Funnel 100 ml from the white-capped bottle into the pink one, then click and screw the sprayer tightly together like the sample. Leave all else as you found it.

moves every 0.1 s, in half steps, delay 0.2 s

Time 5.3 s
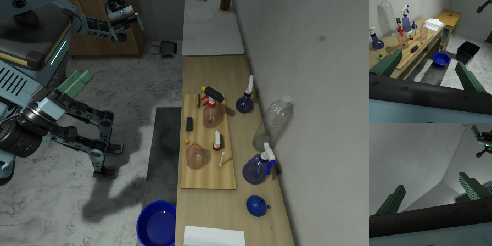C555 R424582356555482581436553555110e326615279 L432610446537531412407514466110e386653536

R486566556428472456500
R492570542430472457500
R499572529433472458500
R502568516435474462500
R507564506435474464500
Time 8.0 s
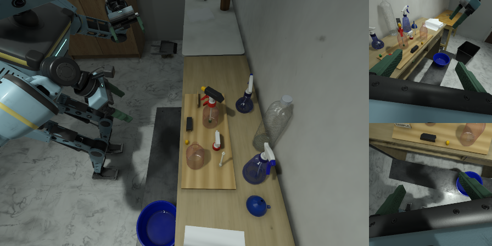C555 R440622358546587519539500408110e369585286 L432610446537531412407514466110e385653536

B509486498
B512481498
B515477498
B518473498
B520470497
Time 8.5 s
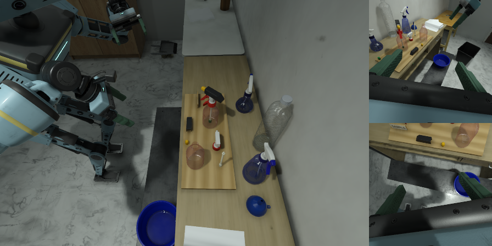C555 R443622353546587519538500408110e372585281 L435610440537531412407514466110e389653530

B521467497
B522465497
B524463496
B525462496
B524462496
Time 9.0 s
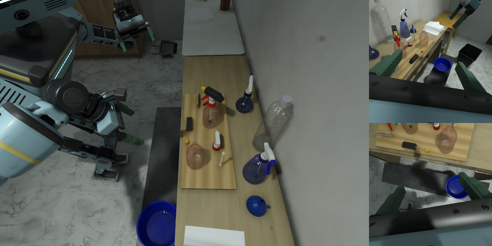C555 R453622335546587519537500407110e381585264 L446610423536531412407514467110e401653513

B524463497
R498498501499500498500 B523465497
B522467497
B520468497
B518472497
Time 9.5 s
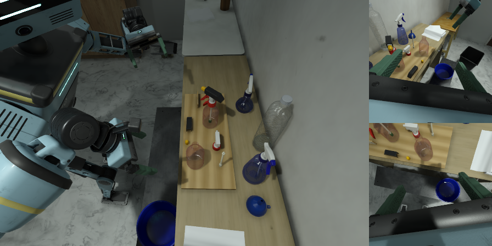C555 R465622313546587518536500407110e392585243 L459610401535531411406514468110e416653492

B516476497
B513480498
B510484499
B507489499
B504494499
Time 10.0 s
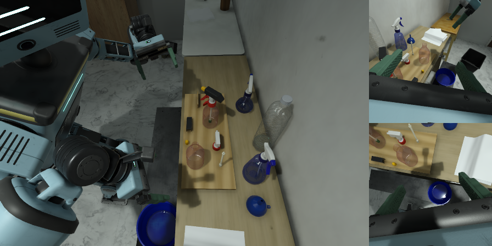C555 R473622297547587517535500406110e399585227 L469610385534531411406514469110e426653476

hold
hold
hold
hold
hold
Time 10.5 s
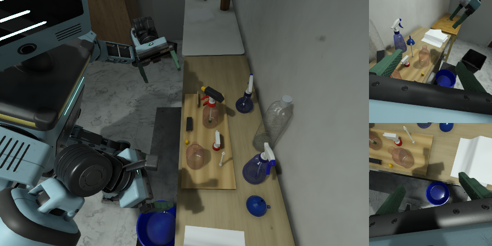C555 R475622293547587517535500406110e401585224 L470610381534531411406514469110e428653473

hold
R501500497
R501498493500502500500
R503498486499504498500
R504496479499506498500
R504494472499508498500e483494496
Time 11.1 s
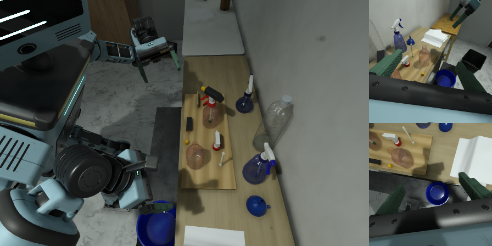C555 R475622292547587517534500406110e401585224 L470610381534531411406514469110e428653473

R505494465499508498500
R505494461497510497500
R505494455497512497500e477504492
R505494450499514498500e470500491
R504492446501514497500e468502491
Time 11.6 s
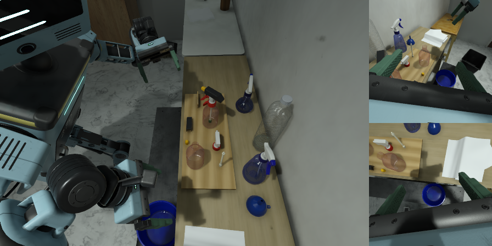C555 R476621284550586511527497404110e396586222 L470610381534531411406514469110e428653473

R502494443500516496500e470512491
R501496439498516496500e470514491
R500498437501516497500e468514491
R498498438501516497500e468516491
R496502437504516498500e470528491
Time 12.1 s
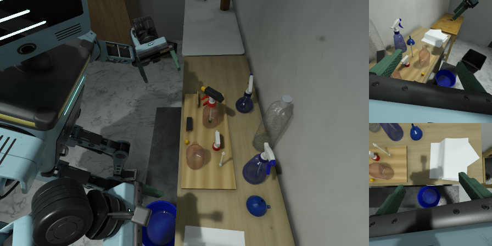C555 R477619268554584504513497401110e388588220 L470610381534531411406514469110e428653473

R496506439506516498500e473532492
R496512443506516498500e476530495
R496514448506516500500e478534494
R497518451506514500500e483540496
R499522457508512499500
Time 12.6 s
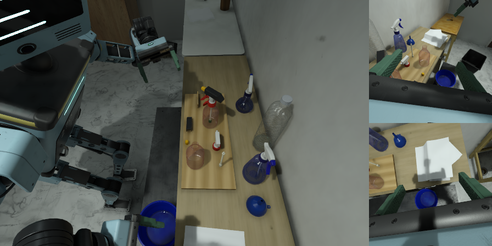C555 R476621252556583500498501400110e380595218 L470610381534531411406514470110e428653473

R502526462509510501500
R504530472510508502500e497544499 Le500502500
R508530482509506501500e510550502
R515532489511504500500e517556504
R519536499512502502500e522552506
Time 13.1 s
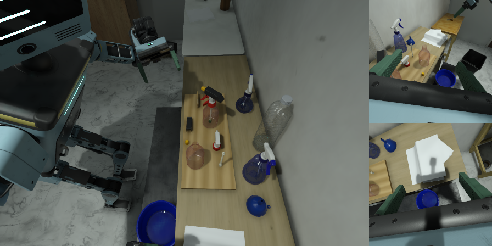C555 R476627242556583501489509401110e377606217 L470610381534531411406514469110e428653473

R520532507509500501500e523544508
R525528518507498501500e530540509
R530526525507494501500e537536511
R533522532504492500500e542532513
R533520538503492501500e545526514
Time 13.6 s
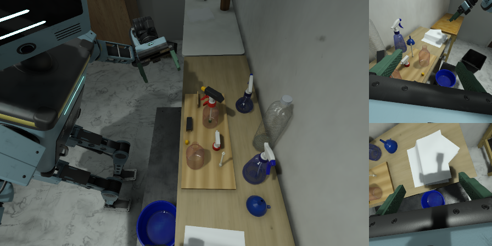C555 R482635244555583509489518402110e382619218 L470610381534531411406514469110e428653473

R535514544503490501500e548524517
R537510547503490501500e551518518
R538506549500488500500e551510518
R536502550497488499500e551504518
R534496551496488500500e551502520
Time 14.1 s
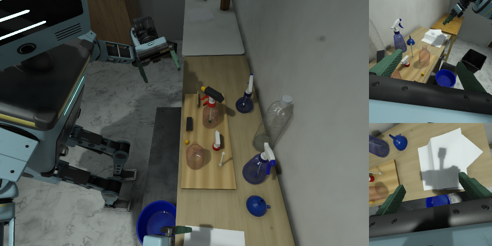C555 R491639255553584516497520402110e395626222 L470610381534531411406514469110e428653473

R532494552493488499500e549494519
R529492549493488499500e544492518
R528490547493488499500e545490520
R525488546493488499500e543486519
R523486540490490498500e537484517
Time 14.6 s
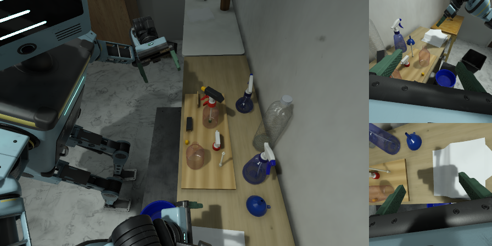C555 R500638268551584517508515401110e408626227 L470610381534531411406514469110e428653473

R521486535490490498500e533484517
R518486534492492497500e530482516
R515486531493492499500e525484513
R513488525493494499500e526486515
R511488521493494499500e520486511
